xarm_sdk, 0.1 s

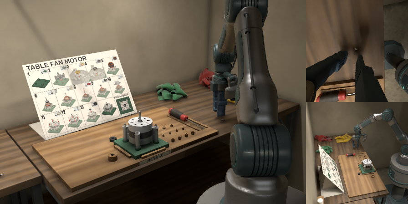R 495 -333 41, 1 0 -100, -92 40 -1, 26. Base. Camera -441 611 579, 78 -51 -35, -56 -83 -2
arm.set_servo_cartesian([494.6, -333.3, 40.8, -179.5, 0.1, -113.6])
arm.set_gripper_position(250)
base.move(0.0, 0.0, 0.0)

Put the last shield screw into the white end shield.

arm.set_servo_cartesian([503.6, -336.9, 31.3, -179.7, -0.1, -113.4])
base.move(-0.1, -0.1, 0.0)
